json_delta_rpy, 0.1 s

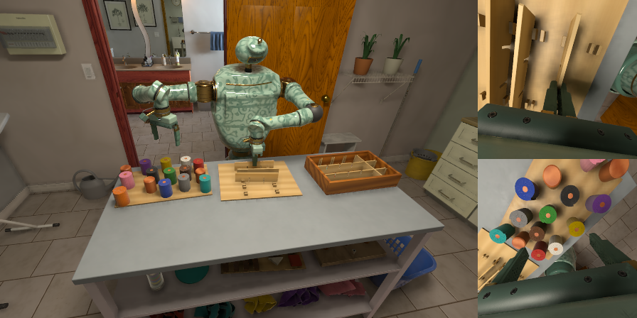R 371 -451 1032, -1 0 -100, -65 -76 1, 110. L 401 -42 869, 1 0 -100, -99 13 -1, 4. Base. Camera 1301 -377 1492, -82 23 -53, 25 97 2

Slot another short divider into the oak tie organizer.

{"left": {"position": {"x": 0.4, "y": -0.7, "z": 9.8}, "grip": 0.00}}
